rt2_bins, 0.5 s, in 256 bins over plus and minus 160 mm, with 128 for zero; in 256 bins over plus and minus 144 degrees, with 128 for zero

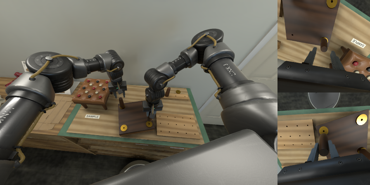R 400 -180 183, 0 0 -100, 18 98 0, 30. L 580 -12 212, 0 0 -100, 14 99 0, 46. Base. Head -16 49. Camera 126 -21 744, 63 -18 -75, -27 -96 0

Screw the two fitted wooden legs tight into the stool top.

0 124 130 127 128 128 129 255 128 128 122 128 128 132 147 128 128 128 128 128
